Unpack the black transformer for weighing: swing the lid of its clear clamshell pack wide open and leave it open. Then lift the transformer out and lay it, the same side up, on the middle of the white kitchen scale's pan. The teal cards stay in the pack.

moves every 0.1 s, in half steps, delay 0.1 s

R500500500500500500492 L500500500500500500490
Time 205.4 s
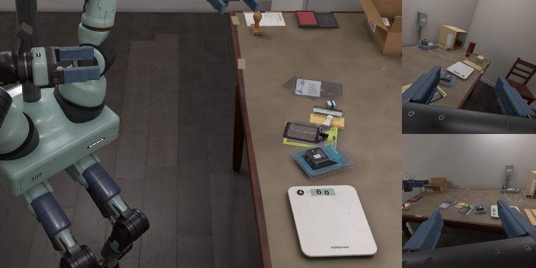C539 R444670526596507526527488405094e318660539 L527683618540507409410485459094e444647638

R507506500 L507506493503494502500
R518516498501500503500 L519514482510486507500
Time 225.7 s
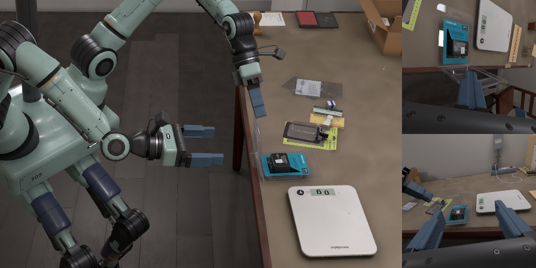C539 R510714511597515518518500402086e400659523 L537723549527578443495442419000e479669644

R456448440499500504500 L408560483524492504500
R469462456 L419576485523492505500
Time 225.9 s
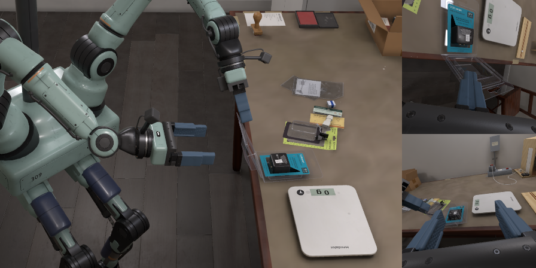C539 R505709505597517518518500402086e393657521 L528727548528581449497448415000e473663640

R482480476 L436582489521492504500
R492490490 L452578493519494503500
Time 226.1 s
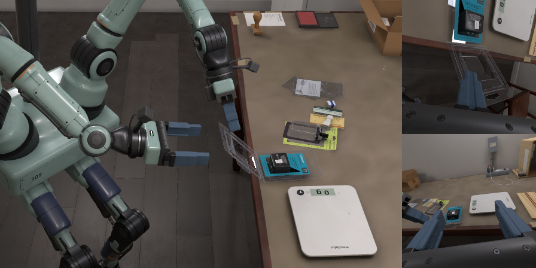C539 R502705501597518518518500402086e389656520 L521733547528585455500453411000e469658634

L468566494515496503500
L479552496511496502500
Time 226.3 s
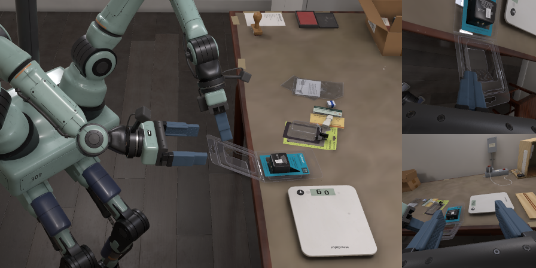C539 R501705500597518518518500402086e388656520 L517740546528587461502458409000e468656629

L489532498
L494516498
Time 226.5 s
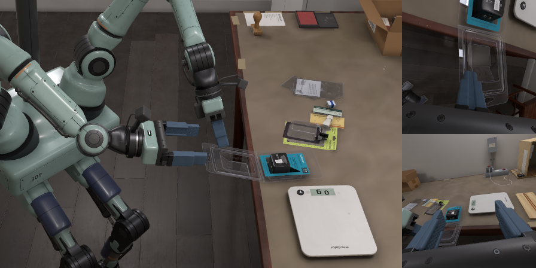C539 R502705501597518518518500402086e388656520 L516744546528589463503461408000e470658628

L498504499
hold
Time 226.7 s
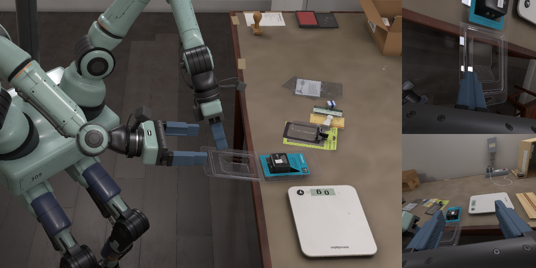C539 R501705501597518518518500402086e388656520 L515745545528589464504462408000e471658627

hold
L513484499504498493500
L525468498510496485540
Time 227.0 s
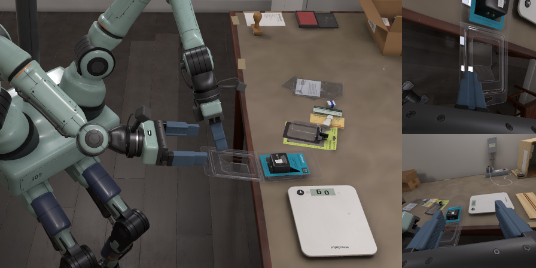C539 R502705501597518518518500402086e388656520 L515745545528589464504462408000e472659627

L542458494516492475540
L555460493521490468540
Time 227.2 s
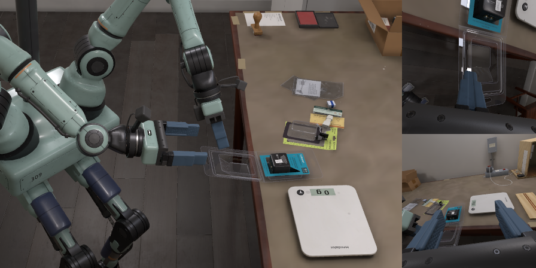C539 R502705501597518518518500402086e388656520 L517743545531589466503463407000e471658626

L563470491522488462540
L568480492523486460540
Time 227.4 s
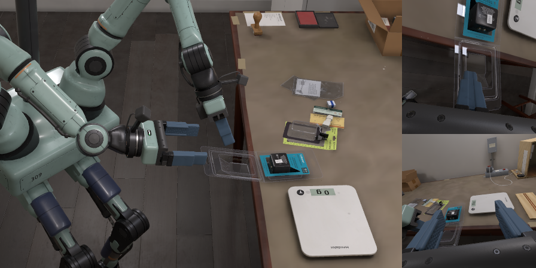C539 R501705501597518518518500402086e388656520 L521740545539588472503468405000e472658625

L568490492523486460540
L569496490523486460540
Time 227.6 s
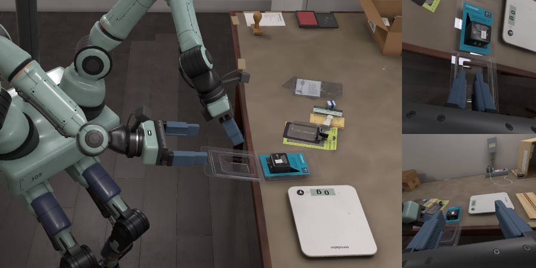C539 R502705501597518518518500402086e388656520 L527738544550584479503475403031e475661622

L569500490523486458540
L567504489523486458524
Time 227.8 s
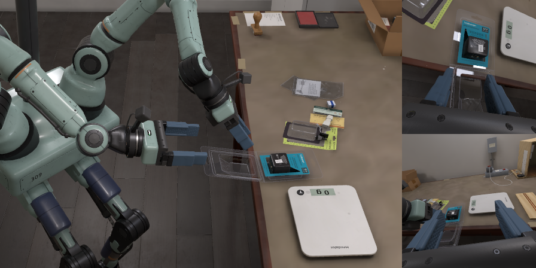C539 R501705501597518518518500402086e388656520 L533737543560579487505481402070e479664618

L564504489525486459500
L563504491523486460500
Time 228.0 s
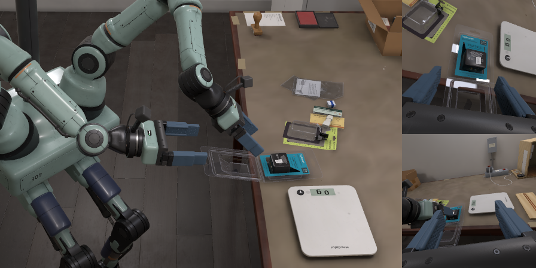C539 R502705501597518518518500402086e388656520 L538737542570571495507487401094e483669614

L559502491522488462500
L550502492519490467500
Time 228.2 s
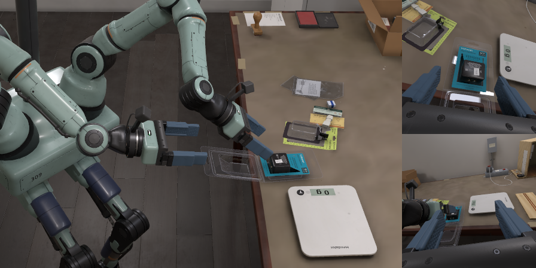C539 R502705501597518518518500402086e388656520 L544738541578563503510493401094e486673608

L534500496513494477500
hold
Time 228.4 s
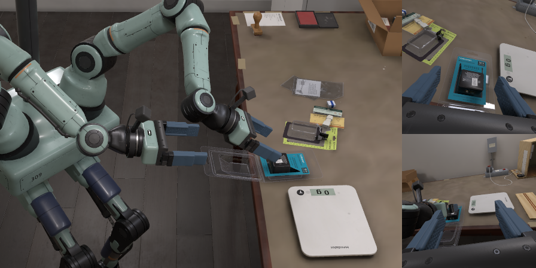C539 R502705501597518518518500402086e388656520 L548738541584554509513498401094e488677604

hold
hold
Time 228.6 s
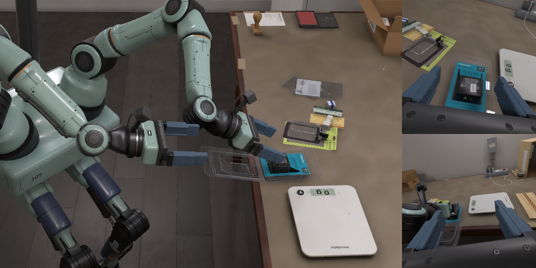C539 R502705501597518518518500402086e388656520 L551738540586550512514499401094e489679602

hold
L504512498
L509526494502502501500
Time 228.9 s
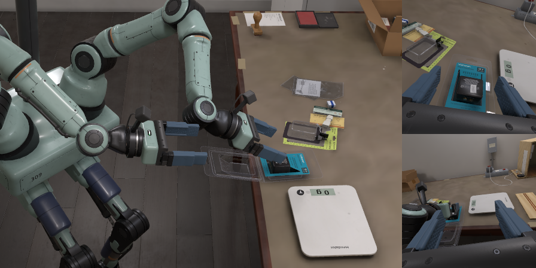C539 R502705501597518518518500402086e388656520 L551738540586550512514499401094e489679602

L514542493502504501500
L518550490502506501500
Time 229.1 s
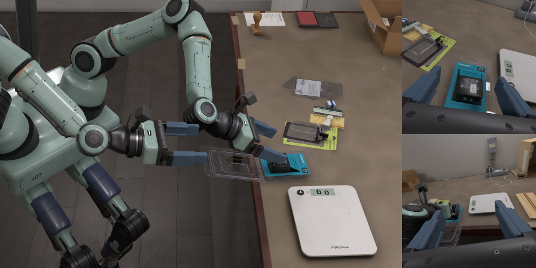C539 R501705501597518518518500402086e388656520 L551740540586550512514499401094e490680601

L519550496
L518542498
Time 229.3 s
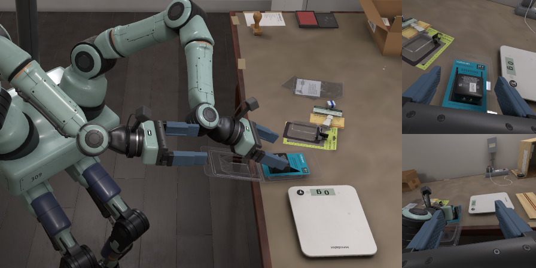C539 R502705501597518518518500402086e388656520 L553743539586550511512500401094e491682600

L513532502
L507526500
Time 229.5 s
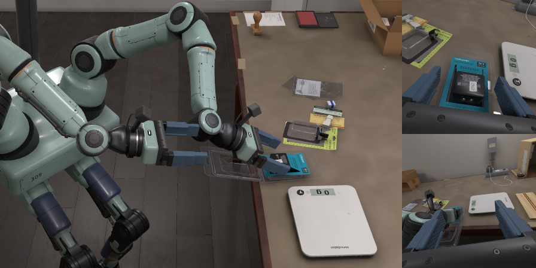C539 R502705501597518518518500402086e388656520 L554747539586550510511500401094e492685600

L503518499
L503510499
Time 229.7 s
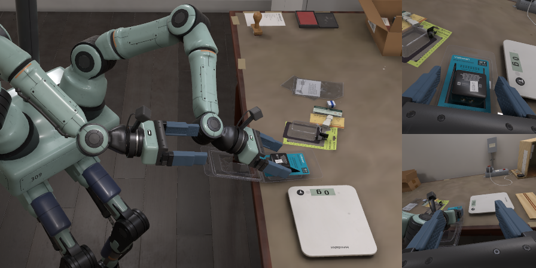C539 R502705501597518518518500402086e388656520 L555750539586550510511500401094e493686599

L511510505
L527510510501498503500
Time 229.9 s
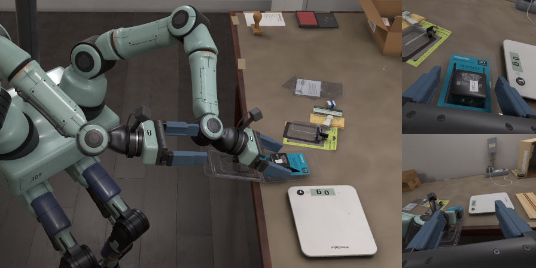C539 R501705501597518518518500402086e388656520 L555750539586549510511500401094e493687599

L541510515501496503500e512518508
L551510517501494503500
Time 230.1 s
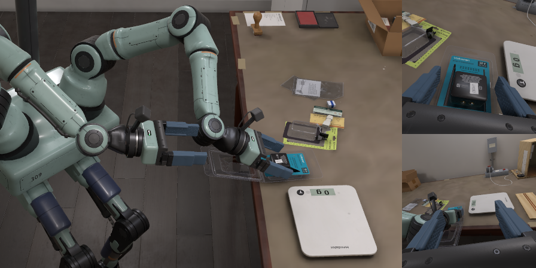C539 R501705501597518518518500402086e388656520 L557750539587549510511500401094e493687599

L554510516501494503500
L556510517501494503500
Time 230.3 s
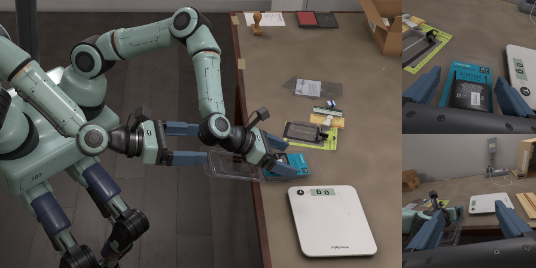C539 R501705501597518518518500402086e388656520 L561750541586549511513500401094e494689600

L556510520501494503500
L556510520501494503500
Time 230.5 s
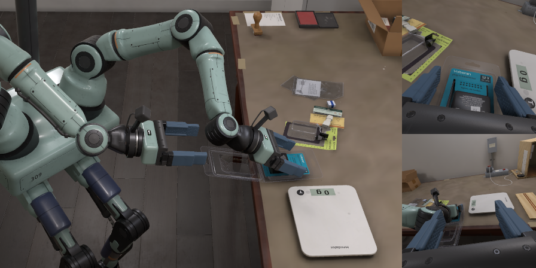C539 R501705501597518518518500402086e388656520 L565750542586549513515500401094e495690600

L550510518
L541508515501496503500
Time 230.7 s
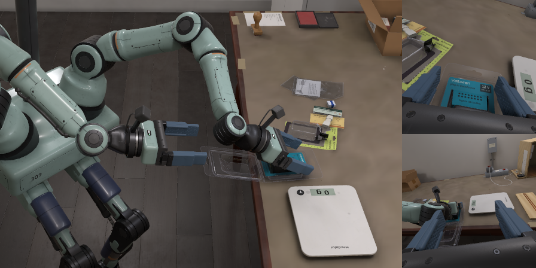C539 R501705501597518518518500402086e388656520 L570750543586550514517500401094e496692600

L522500507
L503490502502498501500
